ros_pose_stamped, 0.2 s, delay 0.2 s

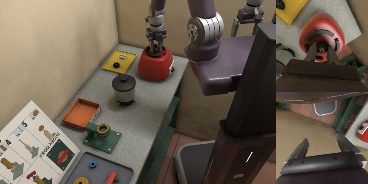R 245 -85 280, 0 0 -100, 0 100 0, 94. L 380 308 153, 1 0 -100, 15 -99 0, 36. Base. Camera -675 501 899, 71 -6 -71, -12 -99 -4
right_pose: {position: {x: 0.2452, y: -0.0850, z: 0.2797}, orientation: {x: 0.000, y: -1.000, z: 0.001, w: 0.000}}
right_gripper: {position: 0.0940}
left_pose: {position: {x: 0.3803, y: 0.3078, z: 0.1534}, orientation: {x: -0.997, y: -0.073, z: -0.003, w: 0.001}}
left_gripper: {position: 0.0364}
base: {forward: 0.0000, left: 0.0000, turn_left: 0.000}

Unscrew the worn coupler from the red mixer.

right_pose: {position: {x: 0.2449, y: -0.0853, z: 0.2799}, orientation: {x: 0.000, y: -1.000, z: 0.001, w: 0.001}}
left_pose: {position: {x: 0.3809, y: 0.3071, z: 0.1559}, orientation: {x: -0.999, y: -0.054, z: -0.002, w: 0.000}}
left_gripper: {position: 0.0474}
